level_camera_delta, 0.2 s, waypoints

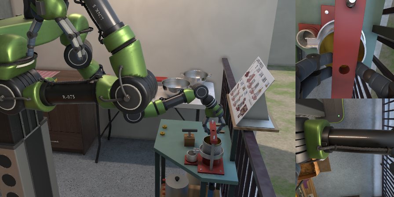R -249 192 751, 0 100 0, 98 0 -20, 126, tips 0 -75 146, 12 74 147, -12 74 147. L 335 761 1309, 6 100 -1, 98 -6 -17, 26, tips 0 21 145, 12 -23 145, -12 -23 146. Base. Camera 1762, 0 40 92, 100 1 0

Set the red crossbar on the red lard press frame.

R500500500 L500501500500500500501t500502500i500499500m500499500 B500500500
